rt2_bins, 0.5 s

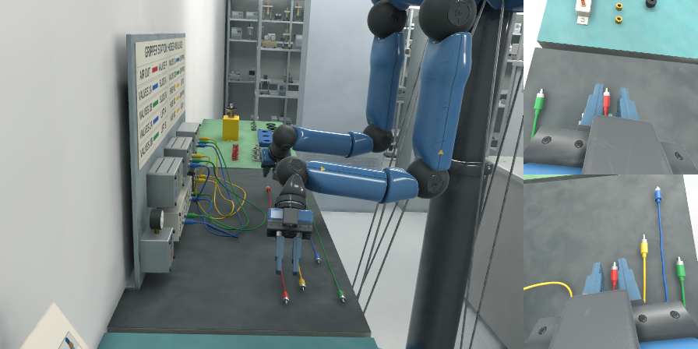R 400 -293 70, 12 -70 -71, -98 -17 0, 23. L 402 389 71, 7 71 -70, 100 -10 0, 23. Base. Camera 509 1245 529, -5 -96 -29, -100 4 5

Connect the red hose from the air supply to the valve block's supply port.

0 129 128 87 127 128 128 193 127 127 86 127 129 114 193 128 128 128
